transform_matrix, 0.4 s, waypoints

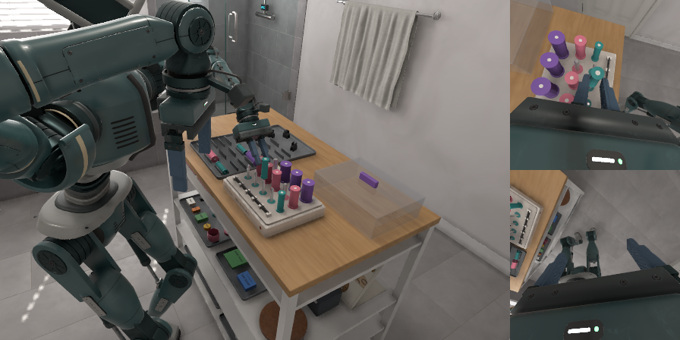R 349 -228 379, 0 0 -100, 0 -100 0, 110. L 413 184 160, 46 -54 -71, -77 -64 0, 20. Base. Camera 518 -667 662, -12 84 -53, 98 18 5
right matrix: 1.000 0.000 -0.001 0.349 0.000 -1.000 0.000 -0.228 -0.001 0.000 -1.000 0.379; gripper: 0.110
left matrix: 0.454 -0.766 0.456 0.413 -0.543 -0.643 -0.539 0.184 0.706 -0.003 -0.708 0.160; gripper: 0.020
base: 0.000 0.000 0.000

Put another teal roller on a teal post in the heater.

right matrix: 1.000 0.000 0.000 0.349 0.000 -1.000 0.000 -0.227 0.000 0.000 -1.000 0.379
left matrix: 0.475 -0.751 0.460 0.412 -0.531 -0.661 -0.531 0.184 0.702 0.008 -0.712 0.124; gripper: 0.000
